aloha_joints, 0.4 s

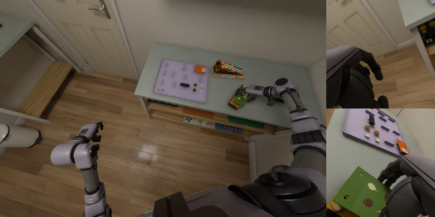R joints 1 65 61 104 -62 -71, 389 -670 80, 3 0 -100, 85 53 2, 70, tips 14 3 124, 24 88 125, 5 89 125, -12 43 56, -28 40 51. L joints -7 17 133 17 -87 4, 410 299 147, 0 0 -100, -99 15 0, 15, tips 15 -25 109, 23 -67 109, 5 -43 74, -11 -40 66, -27 -38 59. Torso joints 557. Base. Head -17 69. Camera 213 -16 784, 35 -11 -93, -29 -96 0
[-0.123, 0.298, 2.325, 0.304, -1.524, 0.077, 0.16, 0.015, -0.025, 0.109, 0.023, -0.067, 0.109, 0.005, -0.043, 0.074, -0.011, -0.040, 0.066, -0.027, -0.038, 0.059, 0.020, 1.141, 1.069, 1.810, -1.076, -1.243, 0.73, 0.014, 0.003, 0.124, 0.024, 0.088, 0.125, 0.005, 0.089, 0.125, -0.012, 0.043, 0.056, -0.028, 0.040, 0.051, 0.557, 0.000, 0.000, 0.000, -0.299, 1.201]

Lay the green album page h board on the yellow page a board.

[-0.123, 0.297, 2.325, 0.303, -1.524, 0.076, 0.16, 0.015, -0.025, 0.109, 0.023, -0.067, 0.109, 0.005, -0.043, 0.074, -0.011, -0.040, 0.066, -0.027, -0.037, 0.059, 0.020, 1.135, 1.064, 1.810, -1.074, -1.250, 0.58, 0.015, 0.018, 0.124, 0.024, 0.082, 0.125, 0.005, 0.081, 0.124, -0.012, 0.043, 0.056, -0.028, 0.040, 0.050, 0.557, 0.000, 0.000, 0.000, -0.296, 1.201]
